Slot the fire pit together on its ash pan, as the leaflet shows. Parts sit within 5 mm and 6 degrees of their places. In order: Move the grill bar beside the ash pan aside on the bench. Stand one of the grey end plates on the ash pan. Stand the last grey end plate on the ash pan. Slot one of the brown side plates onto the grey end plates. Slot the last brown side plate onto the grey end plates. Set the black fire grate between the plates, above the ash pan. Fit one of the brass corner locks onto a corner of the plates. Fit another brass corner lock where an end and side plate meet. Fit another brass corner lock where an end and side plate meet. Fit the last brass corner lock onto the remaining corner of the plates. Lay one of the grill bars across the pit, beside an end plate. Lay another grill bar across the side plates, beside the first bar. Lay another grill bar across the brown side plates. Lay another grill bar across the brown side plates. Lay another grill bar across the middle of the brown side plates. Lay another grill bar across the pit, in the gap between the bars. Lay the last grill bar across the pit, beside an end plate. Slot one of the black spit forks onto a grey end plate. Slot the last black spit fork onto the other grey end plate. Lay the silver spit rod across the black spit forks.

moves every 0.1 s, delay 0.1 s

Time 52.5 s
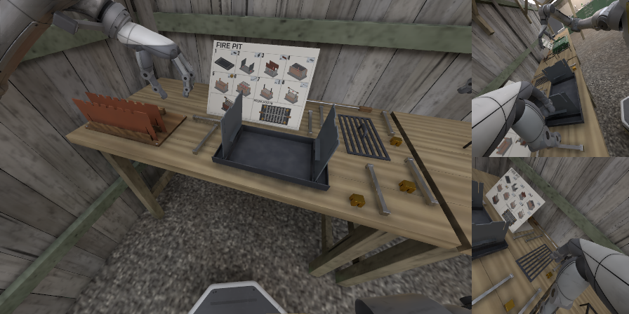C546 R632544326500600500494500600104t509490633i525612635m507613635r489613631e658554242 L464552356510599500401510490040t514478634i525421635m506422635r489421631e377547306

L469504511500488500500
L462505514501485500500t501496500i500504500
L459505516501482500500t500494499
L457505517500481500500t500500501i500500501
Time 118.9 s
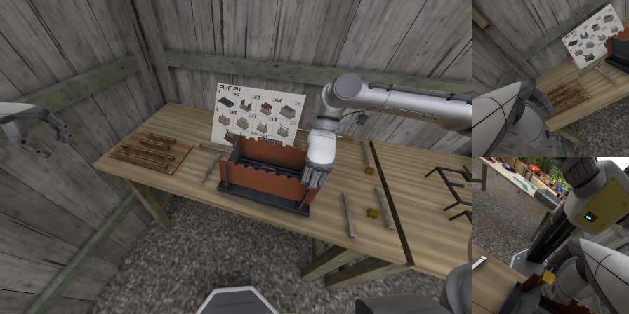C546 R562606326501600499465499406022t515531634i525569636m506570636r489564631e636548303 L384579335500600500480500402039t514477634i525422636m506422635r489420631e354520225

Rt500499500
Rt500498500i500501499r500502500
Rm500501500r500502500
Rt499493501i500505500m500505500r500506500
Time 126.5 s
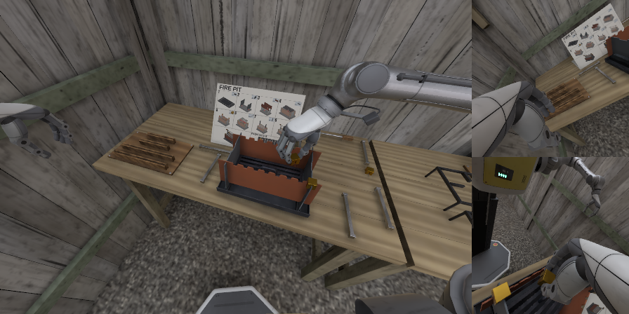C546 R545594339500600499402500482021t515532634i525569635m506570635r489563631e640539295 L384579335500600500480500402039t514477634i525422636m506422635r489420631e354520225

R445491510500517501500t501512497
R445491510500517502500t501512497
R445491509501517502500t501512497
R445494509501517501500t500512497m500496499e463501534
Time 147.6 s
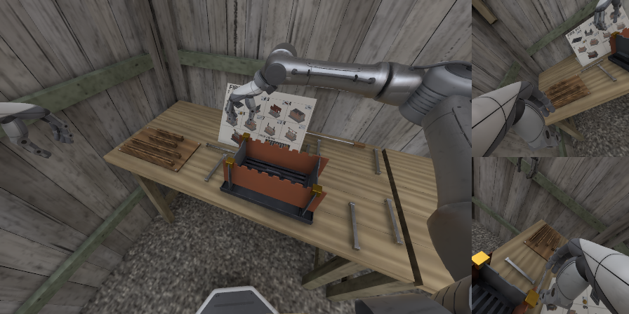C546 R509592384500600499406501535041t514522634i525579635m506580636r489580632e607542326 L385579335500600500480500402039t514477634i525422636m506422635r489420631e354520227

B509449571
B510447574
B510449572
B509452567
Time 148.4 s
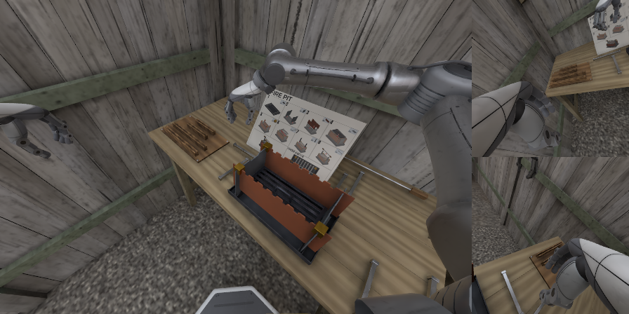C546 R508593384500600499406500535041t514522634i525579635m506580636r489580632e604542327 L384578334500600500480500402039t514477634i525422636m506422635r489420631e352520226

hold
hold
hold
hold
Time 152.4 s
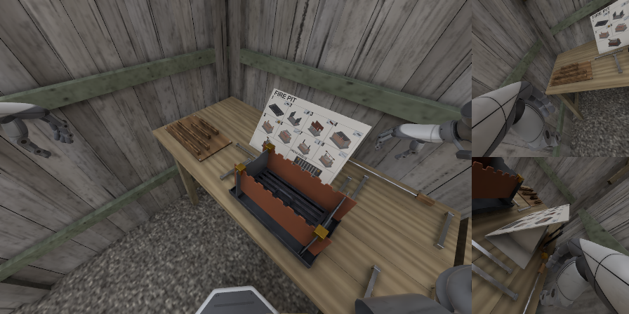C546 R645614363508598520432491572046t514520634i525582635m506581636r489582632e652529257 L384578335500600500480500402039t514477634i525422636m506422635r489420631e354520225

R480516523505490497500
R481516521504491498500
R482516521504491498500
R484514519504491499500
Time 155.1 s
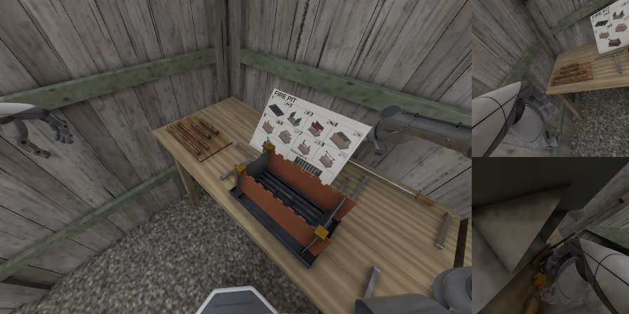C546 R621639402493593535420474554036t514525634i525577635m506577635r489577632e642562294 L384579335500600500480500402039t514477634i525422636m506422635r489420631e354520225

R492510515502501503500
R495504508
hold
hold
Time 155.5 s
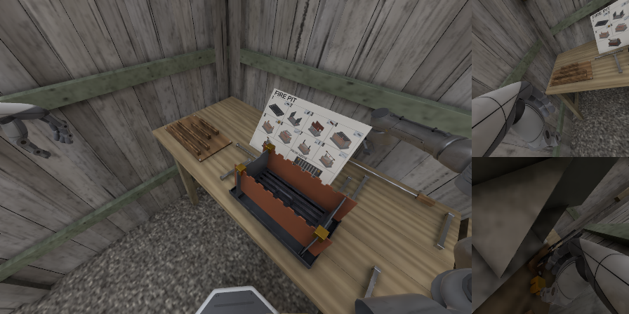C546 R617644408489592537421469554036t514525634i525577635m506577635r489577632e637571299 L384579334500600500480500402039t514477634i525422636m506422635r489420631e354520224

R500499499
hold
R500500500
R499504500498499500500
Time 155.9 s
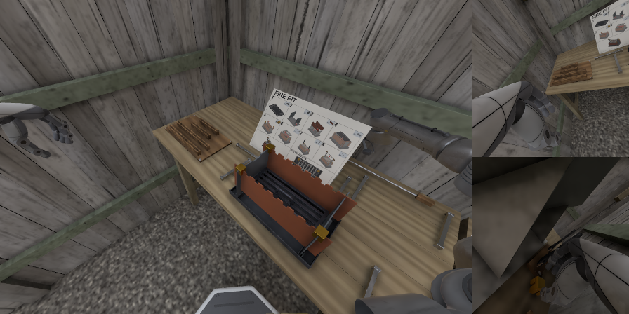C546 R617644409489592537421469554036t514525634i525577635m506577635r489577632e637571299 L385579335500600500480500402039t514477634i525422636m506422635r489420631e354520224

R498509501495497500500
R498512502494497500500
R498513502495498500500
R499512500496499500500
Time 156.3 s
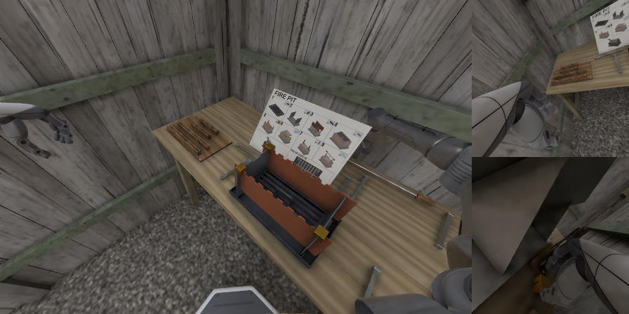C546 R617647409488594531420472553036t514525634i525577635m506577635r489577632e633574304 L384579335500600500480500402039t514477634i525422636m506422635r489420631e354520224

R500509499497499500500
hold
hold
R499502499
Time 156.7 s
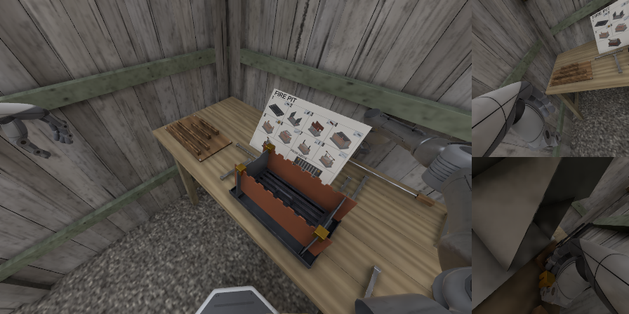C546 R617651410487595527419474553034t515526634i525577635m506577635r489577632e629576307 L385579335500600500480500402039t514477634i525422636m506422635r489420631e354520225

Rt500498501
Rt500499501i500499500m500499500r500498500
Rt500503500i500495500m500495500r500494500
Rt501504500
Ri500495500m500495500r500494500
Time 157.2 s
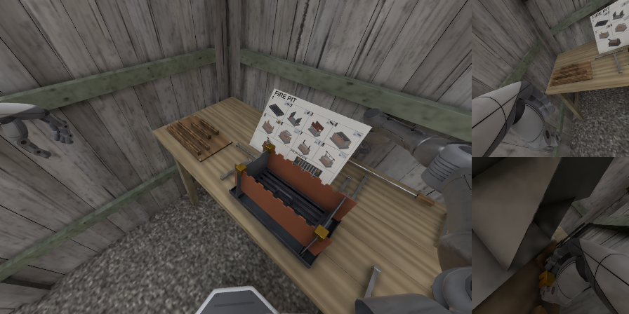C546 R617651410487595527419474553031t515527634i525575635m506574635r489573632e629576308 L385579335500600500480500402039t514477634i525422636m506422635r489420631e354520225

Rt500499500i500495500m500498500
Ri500494500m500501500
Rt499500500i500496500m500499500r500499500
Rt501512498i499493498m500496499
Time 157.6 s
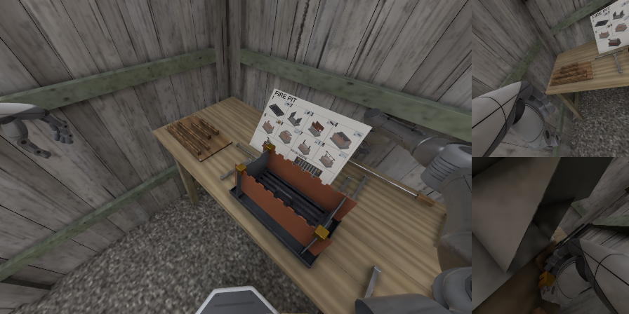C546 R617651410486595527419473553029t515527634i525573636m506573635r489569632e629576308 L385579335500600500480500402039t514477634i525422636m506422635r489420631e354520225

Rt502524493i498487495m500492497
Rt503530489i498481493m500490496r500498500
Rt502525491i498484495m500489496
Rt501523491
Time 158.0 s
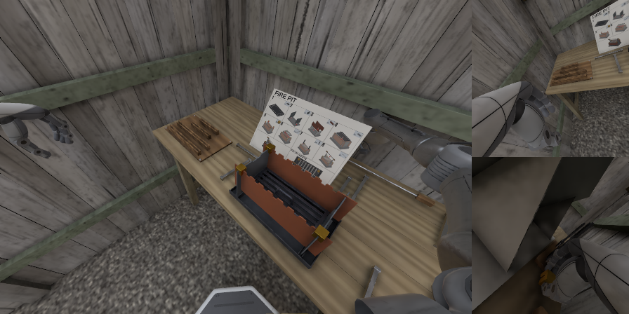C546 R617651410487595527419474553021t516534633i525571635m507572635r489567632e629576307 L385579335500600500480500402039t514477634i525422636m506422635r489420631e354520225

Rt501523492m499488496
Rt501522492
Rt501521492i499485495m499489496
Rt501520493i499486496
Rt500519493
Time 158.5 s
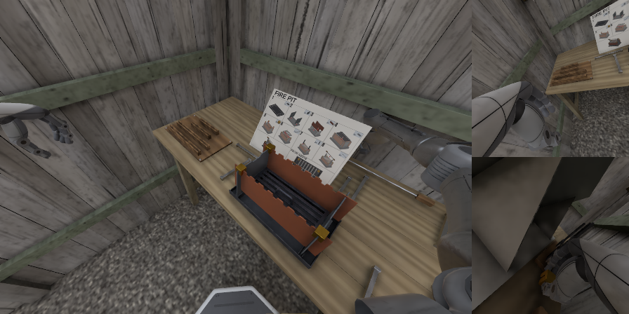C546 R617651410487595527419474553021t516534633i525571635m506572635r489566632e629576307 L385579335500600500480500402039t514477634i525422636m506422635r489420631e354520225

Rt500519494i499487496
Rt500518494m500490497
R501500498501500500500t500518494
R501493497503501500500t500518494
R502484495506502500500t499518494
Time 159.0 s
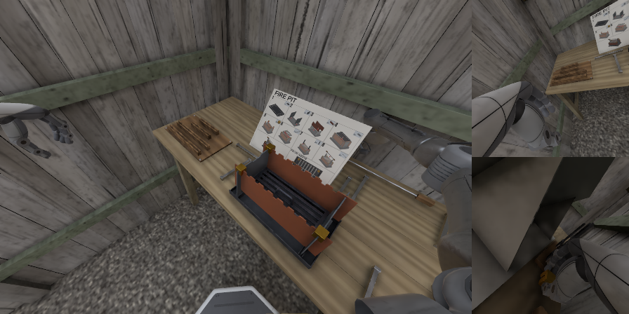C546 R617651410487595528419474552021t516534633i525570635m506572635r489566632e629576307 L385579335500600500480500402039t514477634i525422636m506422635r489420631e354520224

R505475489507502499500t499516495i499491498m500492497e523481479
R509471480505501497500t498512497i499494499m500494498
R513472472502500496500t499514495i499492498m500493497
R516475467500500495500t499517495
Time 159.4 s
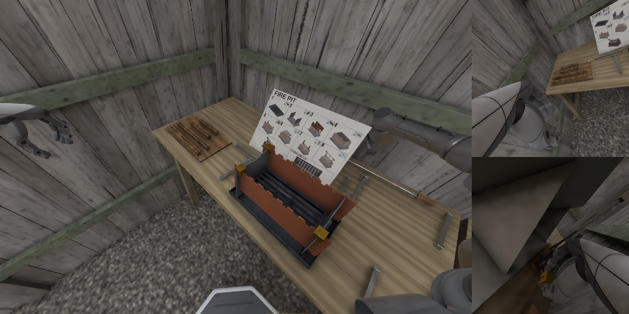C546 R619641404491593535419473552022t516532634i525570635m506571635r489566632e638569297 L384579334500600500480500402039t514477634i525422636m506422635r489420631e354520224

R518477465498500494500t499518494i499491497m500492497
R519477464497500494500t499520494i499490497m500492497r500498500
R519477464497500494500t499520494e513467472
R519476464497501495500t499520493e511468472
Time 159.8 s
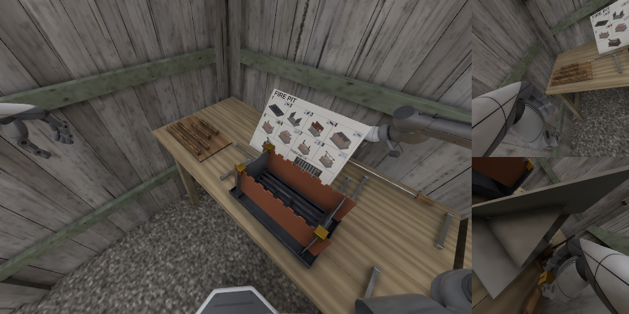C546 R628632389500594533417481553021t516532634i525569635m507571635r489565632e648555284 L384579335500600500480500402039t514477634i525422636m506422635r489420631e354520224

R520473463496504497500t499520493m499491497e509467470
R522470461495507499500t499519494
R523468460494510501500t499519494
R523467460494512503500t499519494
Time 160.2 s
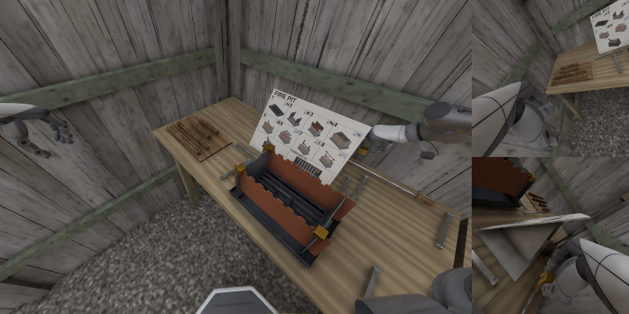C546 R637621373506596527421488560021t516532634i525569635m506571635r489565632e652540270 L384579335500600500480500402039t514477634i525422636m506422635r489420631e354520225

R522468462494513504500t499519494i499491498m500492497
R520471466495512504500t498518494
R516478473496509503500t498518495
R511484481497507502500t498517495i499492498
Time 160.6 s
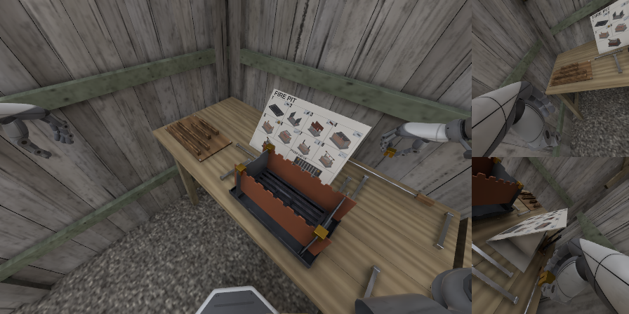C546 R645608358505598519434489574021t516532634i525569635m506571635r489565632e652527254 L384579335500600500480500402039t514477634i525422636m506422635r489420631e354520225

R506491490t498517495
Rt498517495i499493498m500493498
Rt498516495
Rt498515495
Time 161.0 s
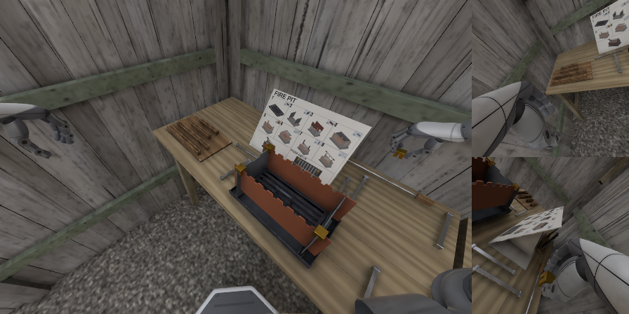C546 R648606354505598517438490577022t516532634i525569635m506571635r489565632e652523249 L384579335500600500480500402039t514477634i525422636m506422635r489420631e354520225

R499498498500499500500t497515495i499494498
R494497495500496500500t497514495
R489496491501492500500t497515495
R482495487501487501500t497517495i500493498
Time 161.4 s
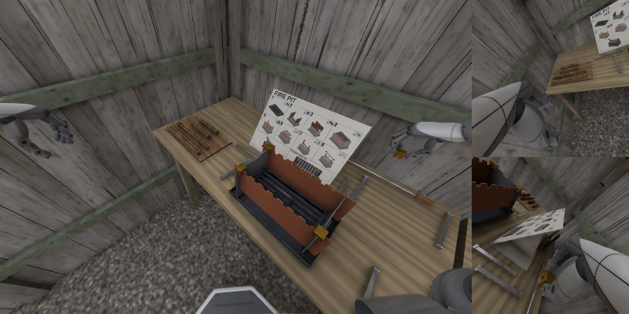C546 R646605353504598517434489575022t516532633i525569635m507570635r489565632e652523249 L384579335500600500480500402039t514477634i525422636m506422635r489420631e354520225

R478494484501484501500t498518495i500492498m500492497
R476494483501482500500t498518495
R474494482501481501500t497518495
R473493482500480501500t497518495
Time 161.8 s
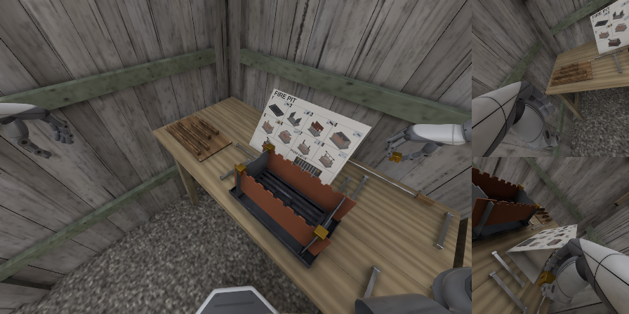C546 R637603347499598520419488557022t516532634i526569635m507571635r489565632e651522247 L384579335500600500480500402039t514477634i525422636m506422635r489420631e354520225

R474493482500480501500t497517495i499493498
R474494482501481501500t497516495
R474494482501481501500t497516495i499494498
R474493482500480501500t497515495m499493497
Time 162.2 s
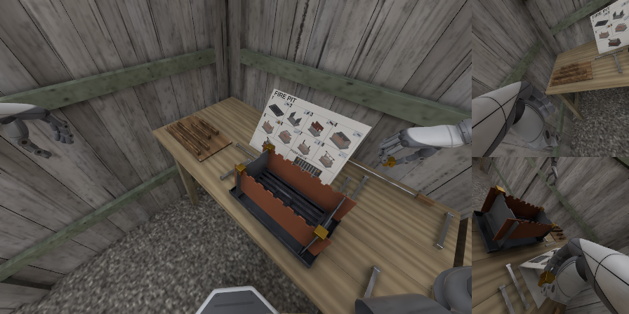C546 R625601340493598520406487532022t516532634i526569635m507570635r489565632e651521246 L384579335500600500480500402039t514477634i525422636m506422635r489420631e354520225

R474493482500480502500t497515496i499495499
R474494482500480502500t497515496
R474494482500480501500t497516495i499494499
R474493482501481501500t497516495
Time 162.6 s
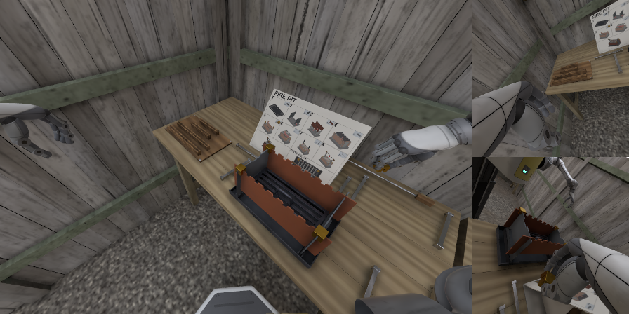C546 R614599333486597518401485503022t515532634i525570635m506571635r489565632e651521247 L384579335500600500480500402039t514477634i525422636m506422635r489420631e354520225

R473493482500481502500t497515495
R473494482500481502500t497514495
R474494483500480501500t496514496
R474494483500480501500t496514496m500493498
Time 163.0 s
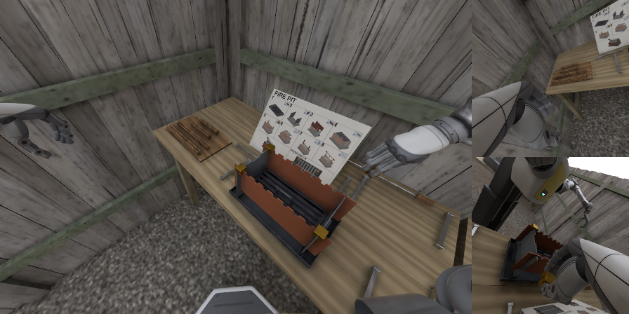C546 R602596325480597514405484475022t516532634i525569636m506570635r489565632e651522249 L384579335500600500480500402039t514477634i525422636m506422635r489420631e354520225

R474494483500481502500t497516495
R474494483500481502500t497516495
R475495483499481502500t497517495m500492497
R476503484499482501500t496516495
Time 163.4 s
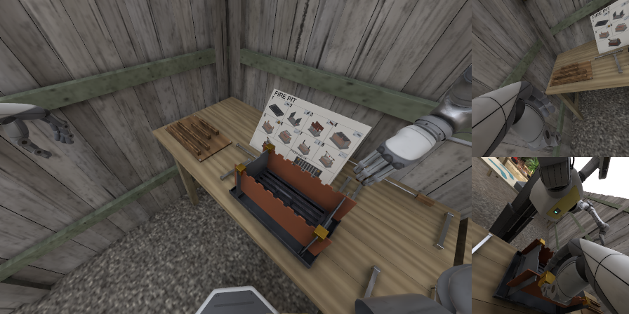C546 R591594318475597507416482449022t516532634i525569636m507571635r489565632e652524253 L384579335500600500480500402039t514477634i525422636m506422635r489420631e354520225

R480513487500485501500t496516495
R488520491500491501500t496516495
R495520495500496501500t496515495
R499512498t496515495
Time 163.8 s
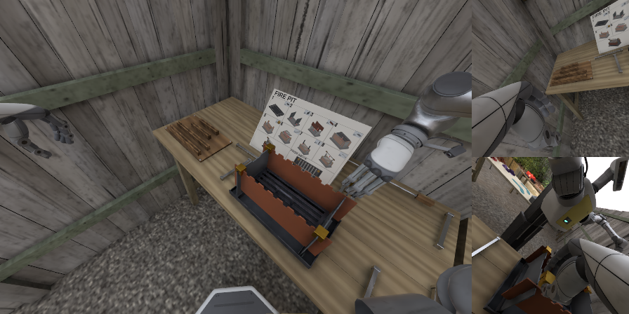C546 R584600313473596502427481434022t516532634i525569636m507570635r489565632e652528260 L385579335500600500480500402039t514477634i525422636m506422635r489420631e354520225

R500504498t496515495
Rt496516495
Rt496516495
Rt496516495
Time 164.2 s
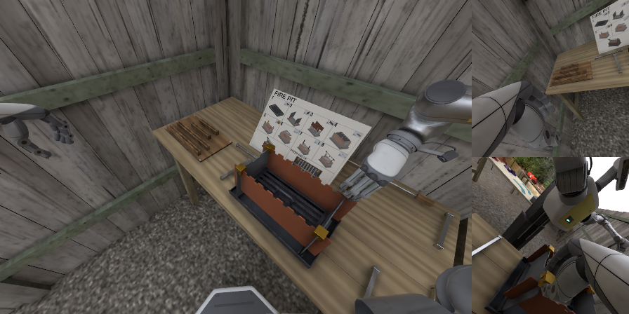C546 R584603313473596502428481434022t516532634i525569636m507570635r489565632e652529261 L384579335500600500480500402039t514477634i525422636m506422635r489420631e354520225

R500500500500501498500t496516495
R500501500499502497500t496516495
R500503499499503496500t496516495
R500504499499502496500t496516495
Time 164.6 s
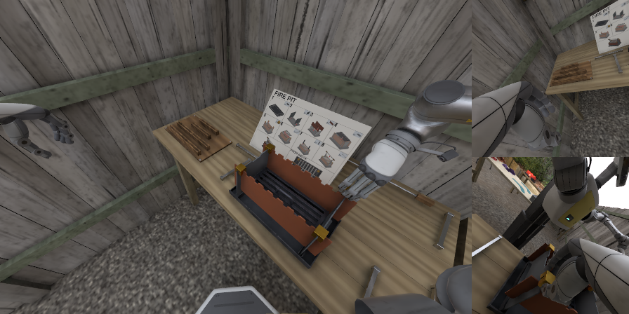C546 R584603314476597502426482435022t516532634i525569636m507570635r489565632e652530262 L384579335500600500480500402039t514477634i525422636m506422635r489420631e354520225

R501508498500501498500t496516495
R501511499t496516495
R500507499t496516495
Rt496516495
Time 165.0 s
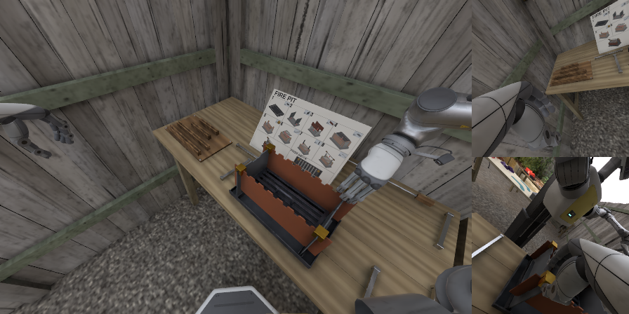C546 R584607314478598502424484437022t516532633i525569636m507571635r489565632e652531263 L385579335500600500480500402039t514477634i525422636m506422635r489420631e354520225

Rt496516496
Rt496516495
Rt496512497i500495499m499493498
Rt499504499i500498499m500498499
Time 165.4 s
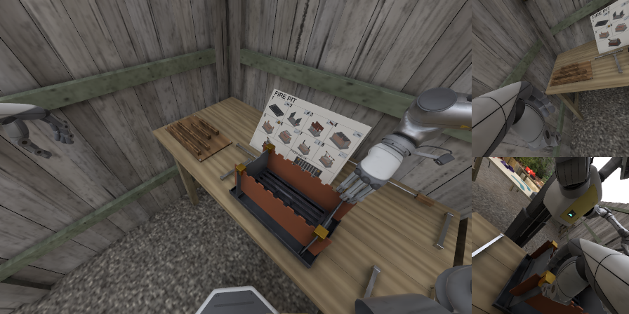C546 R584607314478598502424485437022t516532634i525569636m507571635r489565632e652531263 L385579335500600500480500402039t514477634i525422636m506422635r489420631e354520225

Rt500499500i500501500m501500500
Rm500501500r500501500
Rt500499500r500502500
Rt500498500i500501500m500500499r500502500
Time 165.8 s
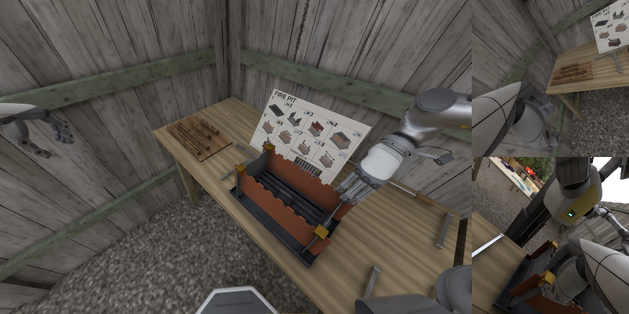C546 R584607314478598502424485437024t516532633i525571636m507573636r489565632e652531263 L385579335500600500480500402039t514477634i525422636m506422635r489420631e354520225

Rt499495500i500503499m500502499r500504500
Rt498490500i499508499m500506499r500508500
Rt498487501i499508500m500508500r500510500
Rt498486501i500505500m500505500r500510500
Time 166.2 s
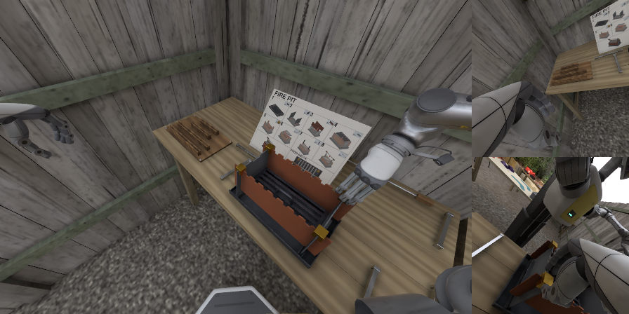C546 R584607314478598502424484437034t515527633i525577635m507577635r489572632e652531263 L385579335500600500480500402039t514477634i525422636m506422635r489420631e354520225

Rt499495501r500507500
Rt500501500m500499500
R500498499t501504500
R500491499
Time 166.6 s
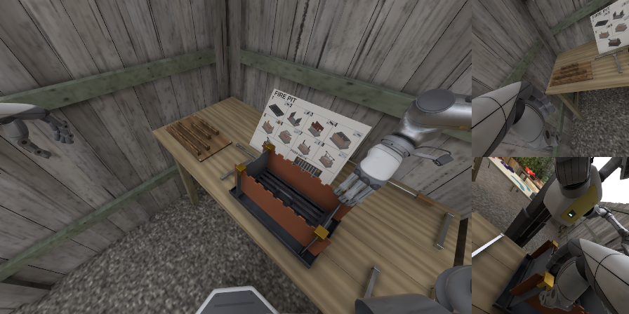C546 R584607314478598502424484437044t514520634i525580635m507580635r489580632e652531263 L384579335500600500480500402039t514477634i525422636m506422635r489420631e354520225

R500482499
R500474499
R500471499
R500475499
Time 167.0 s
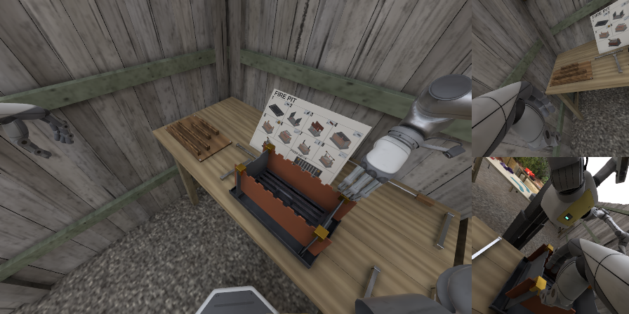C546 R584599314478598502424484437041t514522634i525580635m507579635r489581632e652529261 L384579335500600500480500402039t514477634i525422636m506422635r489420631e354520225

R500481498
R500489499
hold
hold
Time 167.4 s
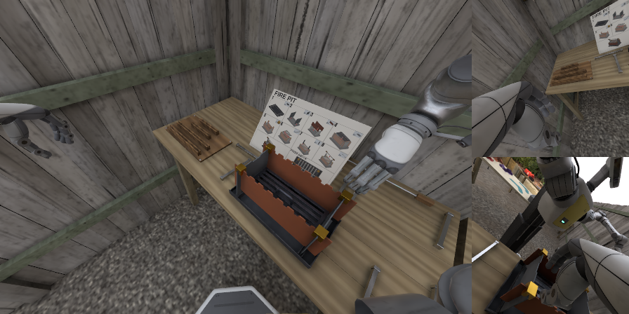C546 R584592314478598502424484437041t514522634i525580635m507579635r489581632e652526259 L385579335500600500480500402039t514477634i525422636m506422635r489420631e354520225

hold
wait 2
R501500498
hold
hold
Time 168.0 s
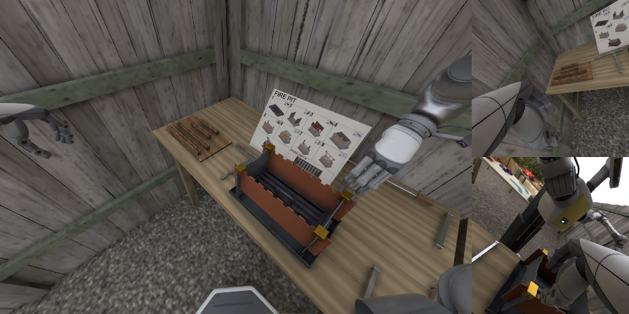C546 R584592313478598502424484437041t514522634i525580635m507579635r489581632e652526259 L385579335500600500480500402039t514477634i525422636m506422635r489420631e354520225

hold
B499500497
B498501486
B496502471
B494503457
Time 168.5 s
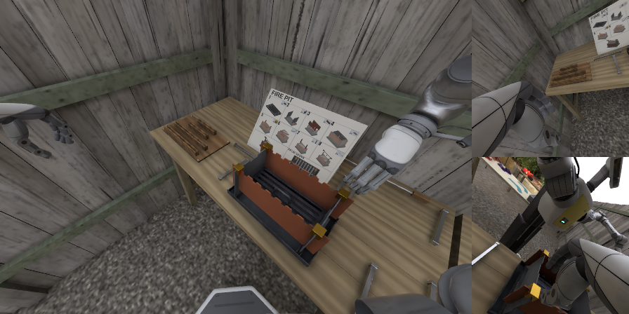C546 R584593313478598502424484437041t514522634i525580635m507579635r489581632e652526261 L385579335500600500480500402039t514477634i525422636m506422635r489420631e354520223

B492504446
B490504436
B489505430
B489505427
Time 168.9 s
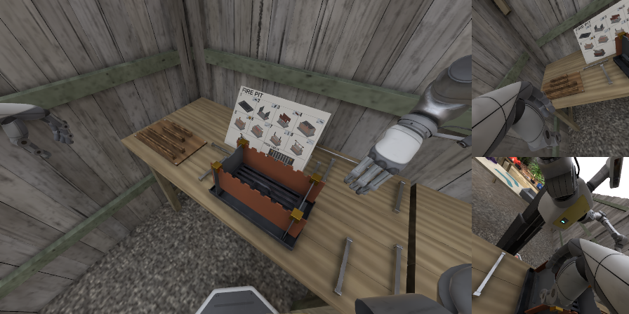C546 R584592313478598502424484437041t514522634i525580635m507579635r489581632e651526263 L385579335500600500480500402039t514477634i525422636m506422635r489420631e354520221

B489505428
B490505431
B491505438
B493504449
